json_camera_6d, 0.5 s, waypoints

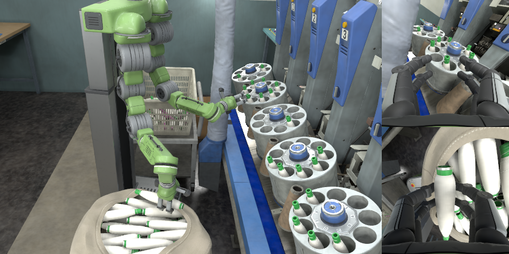R -85 307 1251, 0 69 72, -35 68 -65, 28, tips 18 -22 146, 18 22 145, -18 22 146, -18 -23 145. L 251 -157 1662, 60 -36 72, 74 -10 -66, 53, tips 18 35 147, 18 -35 147, -18 -35 147, -18 35 147. Base. Camera 1566, 3 -86 -50
{"right": {"position": [-0.085, 0.307, 1.251], "rotation": [0.936, 0.250, -0.246, -0.351, 0.676, -0.649], "gripper": 0.028, "thumb": [0.018, -0.022, 0.146], "index": [0.018, 0.022, 0.145], "middle": [-0.018, 0.022, 0.146], "ring": [-0.018, -0.023, 0.145]}, "left": {"position": [0.251, -0.157, 1.662], "rotation": [-0.308, -0.929, -0.207, 0.741, -0.098, -0.664], "gripper": 0.053, "thumb": [0.018, 0.035, 0.147], "index": [0.018, -0.035, 0.147], "middle": [-0.018, -0.035, 0.147], "ring": [-0.018, 0.035, 0.147]}, "base": [0.000, 0.000, 0.000]}

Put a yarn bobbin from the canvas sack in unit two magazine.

{"right": {"position": [0.049, 0.257, 1.330], "rotation": [0.815, 0.486, -0.314, -0.572, 0.761, -0.307], "gripper": 0.013, "thumb": [0.018, -0.007, 0.140], "index": [0.018, -0.002, 0.136], "middle": [-0.018, -0.005, 0.135], "ring": [-0.018, -0.001, 0.137]}, "left": {"position": [0.196, -0.005, 1.620], "rotation": [-0.292, -0.947, -0.134, 0.298, 0.043, -0.954], "gripper": 0.053, "thumb": [0.018, 0.035, 0.147], "index": [0.018, -0.035, 0.147], "middle": [-0.018, -0.035, 0.147], "ring": [-0.018, 0.035, 0.147]}, "base": [0.000, 0.000, 0.000]}
